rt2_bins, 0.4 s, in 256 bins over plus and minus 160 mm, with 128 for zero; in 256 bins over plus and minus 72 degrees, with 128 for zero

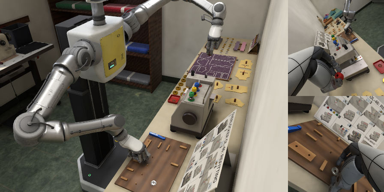R 408 -316 12, 6 1 -100, 100 1 6, 20, tips 16 25 122, 17 76 123, 7 47 80, -11 43 72. L 566 320 328, 0 0 -100, -13 99 0, 14, tips 16 -34 134, 26 -64 135, 7 -64 135, -11 -46 60. Base. Camera 804 -996 894, -38 74 -55, 90 44 -4

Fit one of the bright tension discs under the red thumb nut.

0 128 128 128 128 128 128 226 129 131 128 129 123 128 128 128 128 128 128 128 128 128 128 128 128 128 255 128 128 128 128 128 128 128 128 128 128 128 128 128 128 128
